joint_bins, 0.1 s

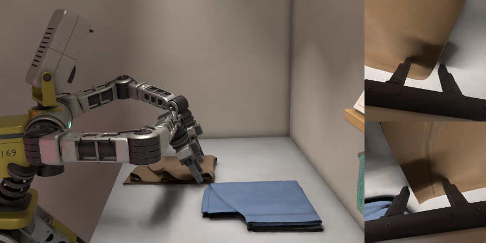R joints 91 27 -91 100 66 -83 87, 521 -76 810, 44 -2 -90, 19 98 8, 68. L joints 102 31 -107 87 -90 61 -137, 566 108 809, 34 -17 -93, 25 96 -8, 56. Torso joints 241. Base. Camera 237 -1463 1350, 16 96 -24, 98 -18 -4

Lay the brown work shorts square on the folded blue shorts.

127 128 128 128 127 129 128 159 127 128 128 128 127 127 128 131 128 128 128 128
